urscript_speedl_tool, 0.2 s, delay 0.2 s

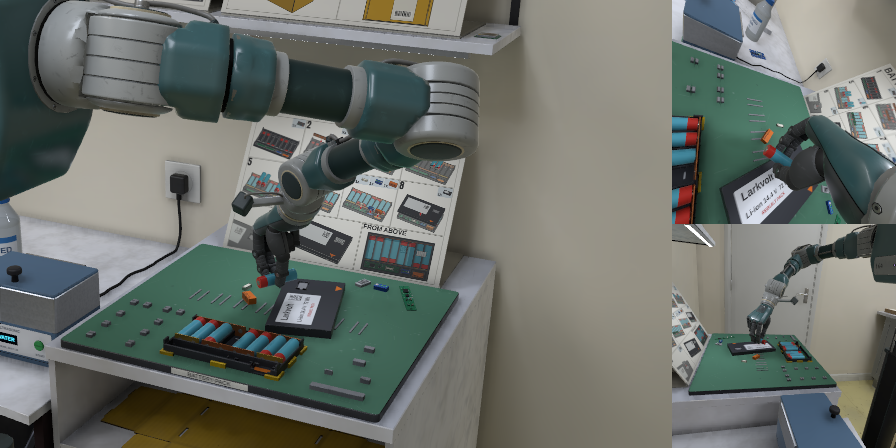R -70 604 1399, 8 100 4, -51 1 86, 14, tips 15 33 124, 23 62 125, 6 61 125, -10 43 56, -22 42 51. Base. Camera 677, 2 34 94, 100 -4 0

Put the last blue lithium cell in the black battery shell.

speedl(in_tool([0.201, -0.071, -0.022, -0.12, -0.08, -1.02]), a=5)
rq_move(255)
set_thumb([0.000, 0.000, 0.000])
set_index([0.000, 0.000, 0.000])
set_middle([0.000, 0.000, 0.000])
set_ring([0.000, 0.000, 0.000])
set_little([0.000, 0.000, 0.000])
set_base([0.000, 0.000, 0.00])
